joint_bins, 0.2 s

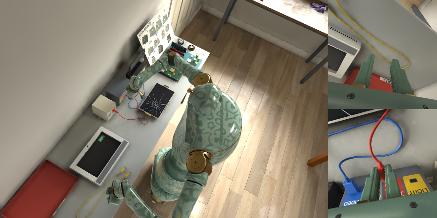R joints 65 54 -80 103 87 -91 99, 474 -295 60, 16 -6 -99, 35 94 0, 11. L joints 61 76 -68 115 87 -81 65, 457 382 141, 34 0 -94, 0 100 0, 29. Torso joints 367. Base. Camera 350 618 1525, -7 -51 -86, -98 -12 15

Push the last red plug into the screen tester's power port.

128 120 128 119 126 129 127 0 128 128 128 128 128 128 128 68 128 128 128 128
